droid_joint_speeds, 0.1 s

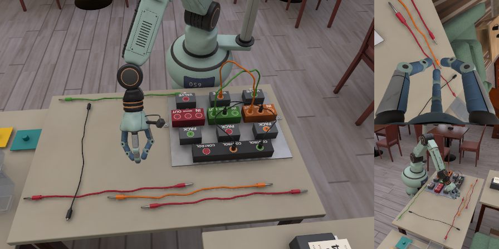R joints 25 29 102 64 23 -29, 585 -196 153, 57 7 -82, 53 -79 31, 20, tips 0 -18 147, 16 9 147, -15 9 147. Torso joints 283. Base. Camera 1067 -35 884, -65 -1 -76, -3 100 1

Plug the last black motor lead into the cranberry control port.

[0.29, 0.47, -0.51, 0.36, 0.21, -0.43, 0.86, 0.000, 0.000, 0.000, 0.000, 0.000, 0.000, 0.000, 0.000, 0.000, 0.000, 0.000, 0.000, 0.00]
